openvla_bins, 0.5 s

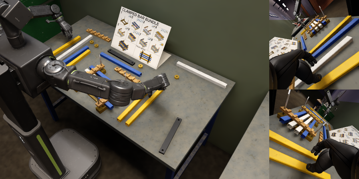R 72 24 1428, 2 66 75, -61 -59 54, 33, tips 13 17 105, 20 62 105, 5 63 105, -8 34 55, -18 33 50. L -495 -390 1819, 3 66 75, -79 -45 42, 32, tips 12 -17 104, 20 -62 105, 5 -62 105, -8 -34 55, -18 -33 49. Base. Camera 1190, -2 -66 -75

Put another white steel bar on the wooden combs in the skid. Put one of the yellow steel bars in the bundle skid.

127 128 127 128 128 128 104 128 128 128 128 128 128 128 128 128 128 128 128 128 128 128 127 128 127 128 128 128 101 128 128 128 128 128 128 128 128 128 128 128 128 128 128 128 153 116 128
